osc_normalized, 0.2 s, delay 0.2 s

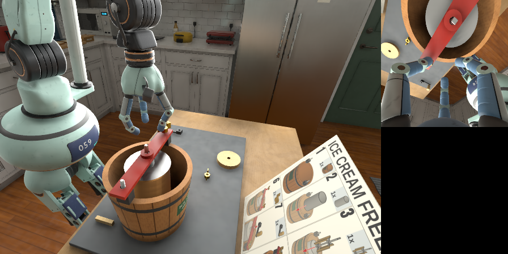R 396 -98 237, 0 0 -100, -100 -9 0, 50, tips 0 -35 147, 28 16 147, -27 16 146. Base. Camera 616 -480 499, -23 82 -53, 96 28 2

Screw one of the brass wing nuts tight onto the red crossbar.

[-0.013, 0.071, 0.000, 0.000, 0.000, 0.000, 0.34, 0.000, 0.006, -0.002, 0.000, 0.000, 0.000, 0.000, 0.000, 0.000, 0.000, 0.000, 0.000]
